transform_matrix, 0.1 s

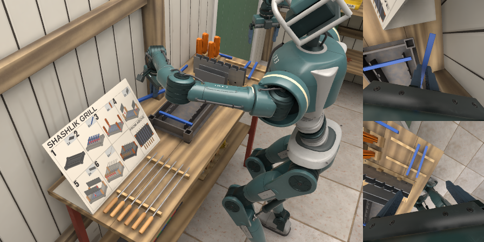R 309 -360 223, 0 0 -100, -76 -65 0, 110. L 576 166 140, 15 -5 -99, 91 -39 16, 12. Base. Camera -136 1127 1041, 38 -64 -67, -86 -52 0
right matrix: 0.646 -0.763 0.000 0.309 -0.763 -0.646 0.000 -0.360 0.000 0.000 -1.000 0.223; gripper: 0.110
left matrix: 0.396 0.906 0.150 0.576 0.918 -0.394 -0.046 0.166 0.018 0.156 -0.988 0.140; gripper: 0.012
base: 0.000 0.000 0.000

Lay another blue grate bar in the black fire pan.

right matrix: 0.646 -0.763 0.001 0.309 -0.763 -0.646 0.000 -0.360 0.001 -0.001 -1.000 0.223
left matrix: 0.661 0.746 0.085 0.530 0.751 -0.658 -0.061 0.156 0.010 0.104 -0.995 0.139; gripper: 0.000
